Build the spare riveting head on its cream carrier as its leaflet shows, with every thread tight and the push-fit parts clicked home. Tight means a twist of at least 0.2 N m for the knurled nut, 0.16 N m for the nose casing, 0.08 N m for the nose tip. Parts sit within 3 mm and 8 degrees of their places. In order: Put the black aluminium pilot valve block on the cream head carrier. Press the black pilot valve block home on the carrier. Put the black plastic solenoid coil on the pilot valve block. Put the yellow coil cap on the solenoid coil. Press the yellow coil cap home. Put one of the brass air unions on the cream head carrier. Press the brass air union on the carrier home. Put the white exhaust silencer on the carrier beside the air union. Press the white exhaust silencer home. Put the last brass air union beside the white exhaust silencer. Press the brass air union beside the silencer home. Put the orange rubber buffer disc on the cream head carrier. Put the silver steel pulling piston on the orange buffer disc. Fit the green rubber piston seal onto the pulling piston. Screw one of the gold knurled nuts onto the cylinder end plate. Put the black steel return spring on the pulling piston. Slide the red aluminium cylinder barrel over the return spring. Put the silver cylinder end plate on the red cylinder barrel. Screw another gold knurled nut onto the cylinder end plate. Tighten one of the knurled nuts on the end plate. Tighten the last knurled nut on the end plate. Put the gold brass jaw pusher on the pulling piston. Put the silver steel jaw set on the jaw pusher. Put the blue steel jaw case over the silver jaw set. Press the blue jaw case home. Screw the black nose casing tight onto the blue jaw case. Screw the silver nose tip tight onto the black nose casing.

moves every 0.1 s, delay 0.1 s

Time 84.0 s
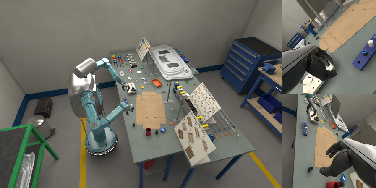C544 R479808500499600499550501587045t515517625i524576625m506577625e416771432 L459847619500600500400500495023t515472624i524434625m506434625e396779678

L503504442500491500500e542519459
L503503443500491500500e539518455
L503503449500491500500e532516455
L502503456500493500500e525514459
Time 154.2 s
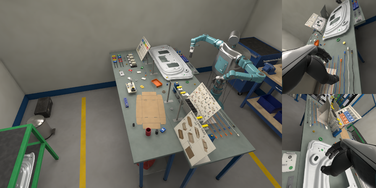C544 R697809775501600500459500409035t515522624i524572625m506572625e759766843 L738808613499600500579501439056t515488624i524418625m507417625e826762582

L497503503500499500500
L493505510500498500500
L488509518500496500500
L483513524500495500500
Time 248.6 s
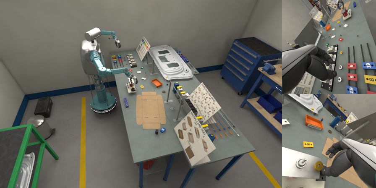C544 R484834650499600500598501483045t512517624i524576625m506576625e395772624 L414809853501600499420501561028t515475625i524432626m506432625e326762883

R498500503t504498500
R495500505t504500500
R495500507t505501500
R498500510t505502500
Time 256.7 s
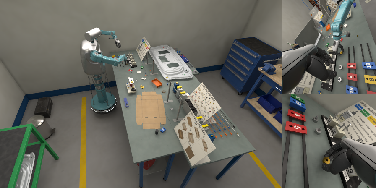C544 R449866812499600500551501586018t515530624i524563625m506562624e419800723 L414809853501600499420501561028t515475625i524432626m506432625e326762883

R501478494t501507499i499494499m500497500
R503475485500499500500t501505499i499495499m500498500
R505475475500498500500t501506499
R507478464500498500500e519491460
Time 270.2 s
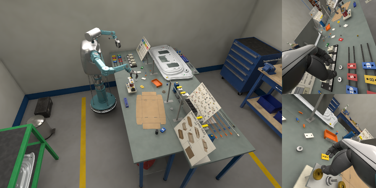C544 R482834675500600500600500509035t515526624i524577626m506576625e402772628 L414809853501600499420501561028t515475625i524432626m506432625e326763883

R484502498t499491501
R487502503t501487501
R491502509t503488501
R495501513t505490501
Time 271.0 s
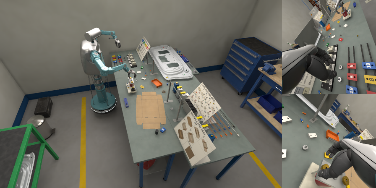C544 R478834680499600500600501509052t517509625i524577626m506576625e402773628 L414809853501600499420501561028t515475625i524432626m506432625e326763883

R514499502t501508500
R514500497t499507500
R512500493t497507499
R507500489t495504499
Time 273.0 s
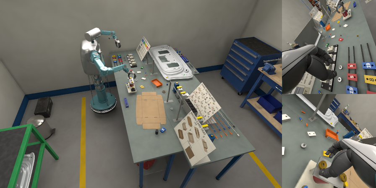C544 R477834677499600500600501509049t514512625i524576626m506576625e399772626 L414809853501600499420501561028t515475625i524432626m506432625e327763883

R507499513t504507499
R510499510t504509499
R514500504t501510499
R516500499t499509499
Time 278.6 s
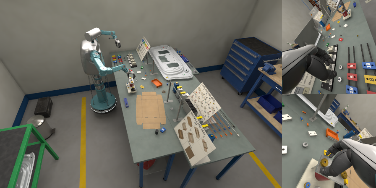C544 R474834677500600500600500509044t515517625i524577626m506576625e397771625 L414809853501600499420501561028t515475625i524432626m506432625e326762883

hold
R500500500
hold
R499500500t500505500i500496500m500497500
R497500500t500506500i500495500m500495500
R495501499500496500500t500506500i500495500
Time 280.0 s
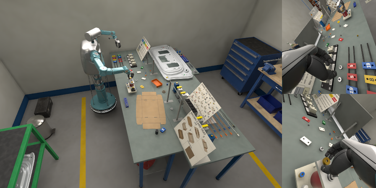C544 R472835677499600500559500581028t515525624i524567625m506568625e398771625 L414809853501600499420501561028t515475625i524432626m506432625e326762883

R499500500500497500500t500506500i500495500m500496500
Rt500506500i500496500m500496500
R500500500t500501500i500499500m500498501
Rt501509497i499496499m500497499
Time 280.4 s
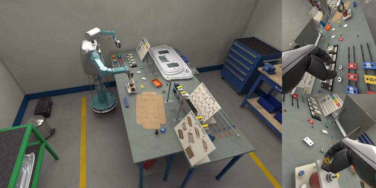C544 R472835677499600500557500582018t516530624i523562625m506563625e398771625 L414809853501600499420501561028t515475625i524432626m506432625e326762883

Rt502520493i498491497m499492496
Rt503527489i498488495m499489494
Rt502527489i498487495m499489494
Rt502528489i498487495m500487495
R501499500500506500500
R501499500500514500500
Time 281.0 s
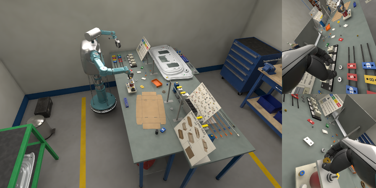C544 R472835677499600500559501581016t516531624i523561625m506563625e398771625 L414809853501600499420501561028t515475625i524432626m506432625e326762883

R501500500500519500500
R501500500500521500500t502526490i499488496m499488495
R501500500500521500500
R501500500500520500500t502525491i498489497m499489495
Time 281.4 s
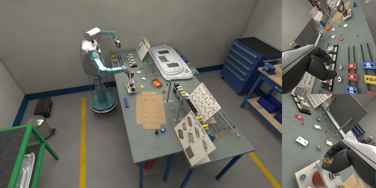C544 R472835677499600500579501561016t515531624i524560625m506563625e395770624 L414809853501600499420501561028t515475625i524432626m506432625e326762883

R501500500500520500500t502524491i498491497
R500500500500520500500t502522492m499490496
R501500500499520500500t502521493i498492497m500491496
R501500500499520500500t502520493
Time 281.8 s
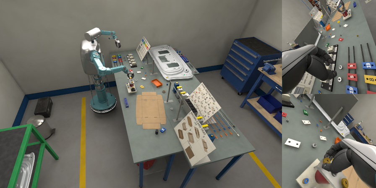C544 R472835677499600500593501536016t515531624i524560625m506563625e395770623 L414809853501600499420501561028t515475625i524432626m506432625e326762883

R500500499500521500500
R500500499500521500500m499491496e506499503
R500500499500520500500
R500500499500520500500t503523492i499490496m499489495
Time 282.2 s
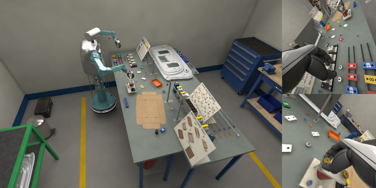C544 R472835677499600500600501507016t514531624i524561625m506563625e397770625 L414809853501600499420501561028t515475625i524432626m506432625e326762883

R500500499500520500500
R500500499499521500500t504524491m499488495
R500500500499521500500
R500500500500520500500i497490497
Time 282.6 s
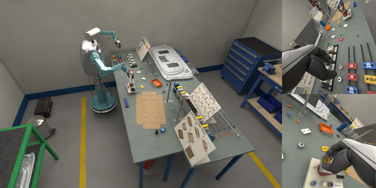C544 R472835677500600499598500478015t514532624i525560625m506563625e401773627 L414809853501600499420501561028t515475625i524432626m506432625e326762883

R501499499500513500500t505519494i497492498m500491496
hold
R500500499500501500500t505521493i498490497m500490496
Rt505523492i498489496m500489495
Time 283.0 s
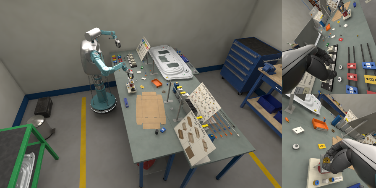C544 R472835677500600500594500466015t514531624i525561625m506563625e403774629 L414809853501600499420501561028t515475625i524432626m506432625e326762883

Rt505522492i498490496m500490495
Rt503513496i498494498m500494497
Rt501502500i499499500m500499500
Rt500499500i500501500m500501500
Rt500499500i500502500m500501500
Rt500499500i500502500m500502500
R500500500t500498500i500502500m500503500
R500500500500493500500t501494500i499507500m500506500
R500500500500476500500i499508500m500504500
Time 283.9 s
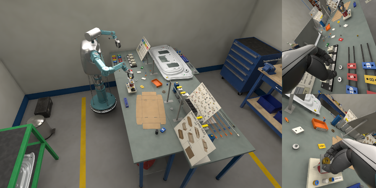C544 R472835677500600500595500467023t513528624i525564625m506567625e402774628 L414809853501600499420501561028t515475625i524432626m506432625e326762883

R500500500500462500500t501497500i499505500
R499500500501456501500i500501500
R499500501501456501500t501500500i500499500m501500500
R500500500501458500500
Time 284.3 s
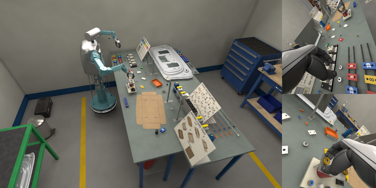C544 R472835677498600499598502520032t514523624i524571625m506570625e396770624 L414809853501600499420501561028t515475625i524432626m506432625e326762883

R501500500501461499500
R501500499501462499500
R501500500501462500500
R500499501501470500500t500505500i500495500m500496500
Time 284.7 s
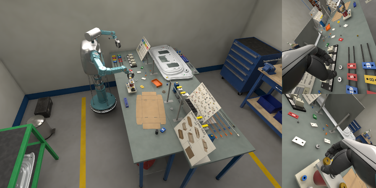C544 R472835676499600499572501569031t515523624i524570625m507570625e397770624 L414809853501600499420501561028t515475625i524432626m506432625e326762883

R500499502501484500500
Rt500505500i500495500m500496500
Rt500505500i500495500m500496500
Rt500499500i500496500m500496500
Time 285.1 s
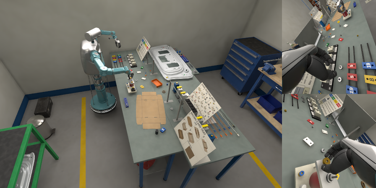C544 R472835677499600500556500583022t515528625i524564625m507565625e398771625 L414809853501600499420501561028t515475625i524432626m506432625e326762883

Rt500501499i500499499m500501500
Rt501512496i499495498m499497498
Rt503524492i498491497m499491496
Rt504530489i498487496m499488495
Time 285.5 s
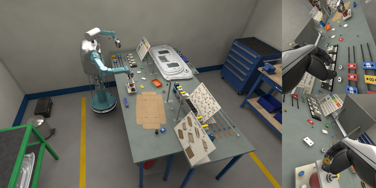C544 R472835677499600500556500583018t515530624i524562625m506563624e398771625 L414809853501600499420501561028t515475625i524432626m506432625e326762883

Ri498486495
R501499501500504500500
R501499501500512500500
R500499501500518499500
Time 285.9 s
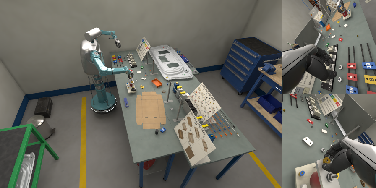C544 R472835677499600500565501576016t513531624i525561625m506562624e398771625 L414809853501600499420501561028t515475625i524432626m506432625e326762883

R500500501500520499500
R501500501500521500500
R501499501500521500500t506521493i497490497m500492497
R501499500500521500500t507522492
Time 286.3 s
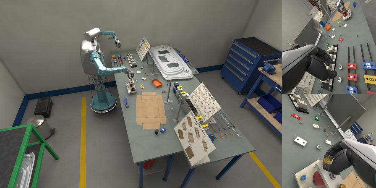C544 R472835677499600500582501557016t512530624i524561625m506563624e395769624 L414809853501600499420501561028t515475625i524432626m506432625e326762883

R501500500500520500500t508525491i498489496m500490496
R501500499499520500500t508527490i498488496m500488495
R501500499499521500500t505526490i498490496
R501500498500521500500
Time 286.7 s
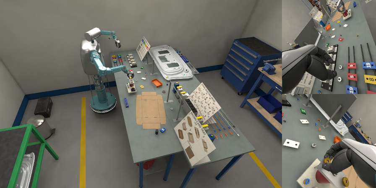C544 R472835677499600500595501531015t515531624i524559625m507563625e395770624 L414809853501600499420501561028t515475625i524432626m506432625e326762883

R501500498500521500500
R501500498499521500500t504524491i498491497
R501500498499521500500e508501504
R501500497499521500500
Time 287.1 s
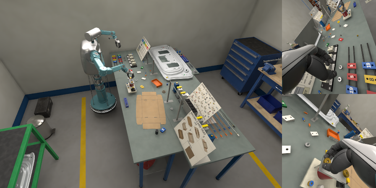C544 R472835678499600500600501502015t513531624i524559624m507564625e398771625 L414809853501600499420501561028t515475625i524432626m506432625e326762883

R501500497499521500500
R500500497499521500500t507523491i498493497
R500500497500521500500
R500500497500516500500t508522492
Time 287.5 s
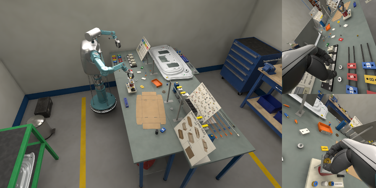C544 R472835678500600500597500474015t513532624i523559624m508564625e402773628 L414809853501600499420501561028t515475625i524432626m506432625e326763883

R500500497499509501500
Rt508524491m498486494
hold
hold
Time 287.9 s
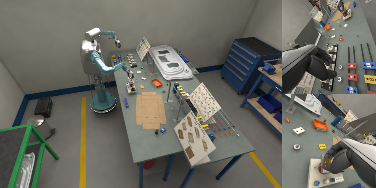C544 R472835678500600500594500467015t513532624i523559624m507564625e403774629 L414809853501600499420501561028t515475625i524432626m506432625e326763883

R499500496500508500500
R499500496500514500500
R499500497499512501500
Rt508525490i499492497m498485493
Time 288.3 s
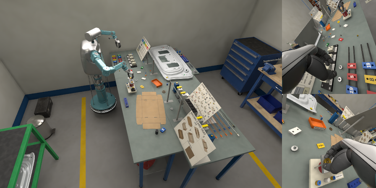C544 R473835678500600500590500456015t514532624i523559624m507565625e405775631 L414809853501600499420501561028t515475625i524432626m506432625e326763883

R499500496
hold
hold
Rt503513496i499496499m501492497
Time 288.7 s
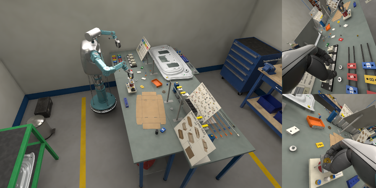C544 R472835678500600500589500455015t515532624i525559624m505564624e406775631 L414809853501600499420501561028t515475625i524432626m506432625e326763883

Rt499500500i499499500m501501501
Rt499499500i499500500m501502501
Rt499499500i499501500m500502500
Rt500499500i500502500m500503500
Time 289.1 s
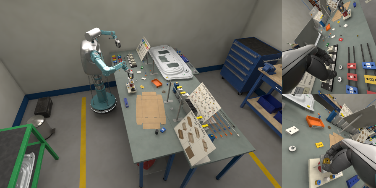C544 R473834677500600500589500454020t514529624i524561625m506566625e406775631 L414809853501600499420501561028t515475625i524432626m506432625e326763883

R499501499500497500500t500498500m500503500
R499501499500481500500t500495500i500507500m500504500
R499501500500464501500t501495500i499508500m500502500
R499500499500456501500t501497500
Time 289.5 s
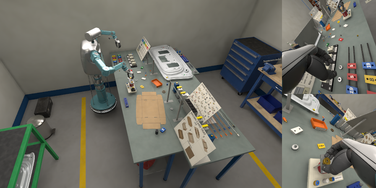C544 R472835677499600499598501478029t514524624i524568625m506570625e401773627 L414809853501600499420501561028t515475625i524432626m506432625e327763883

R500500500501454500500i500502500m501500500
R500500500501456500500
R500500499501460500500
R500499499501462500500
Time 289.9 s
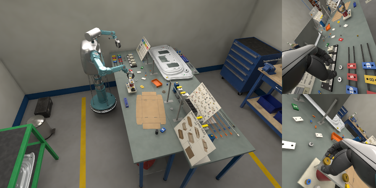C544 R472835677499600499589502545031t515523624i524570625m507570625e395769624 L414809853501600499420501561028t515475625i524432626m506432625e326763883

R501499500501463500500
R501499501501466499500t500503500i500498500m500497500
R501500501501479499500t500505500i500492500m500495500
R500500500500492500500i500496500m500495500
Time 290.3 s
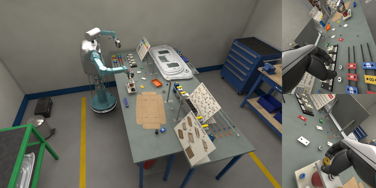C544 R472835677500600500566500575026t515526624i524567625m507567625e397770624 L414809853501600499420501561028t515475625i524432626m506432625e326763883

Rt500504500i500496500m500495500
Rt500501500i499500500m499500500
Rt501508498i499496499m500497498
Rt502517495i499492498m500493497
Rt501515496i499493498m500494498
Rt501516495i499492498m499493498
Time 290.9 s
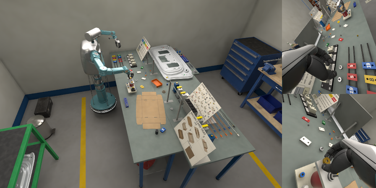C544 R472835677499600500565501576018t515530624i524563625m506563624e397770625 L414809853501600499420501561028t515475625i524432626m506432625e326763883

Rt502518494i499492497m499493497
R500500501500501500500t502519494i499490497m500491497
R500500501500508500500
R500500501500515500500
R500500501500518500500t504523492i498490497m499490496
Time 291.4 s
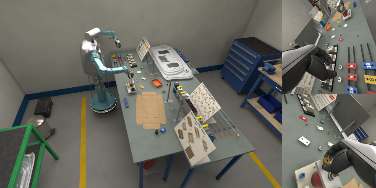C544 R472835677499600500573501568017t514530624i524561625m507562625e396770624 L414809853501600499420501561028t515475625i524432626m506432625e326763883

R500500500500518500500t504520493i498491497m499491496
R500500500500518500500t505522493m499490496
R501500499500519500500t504520494i498493498m499490496
R501500499500519500500t505522492i498492497m499489495
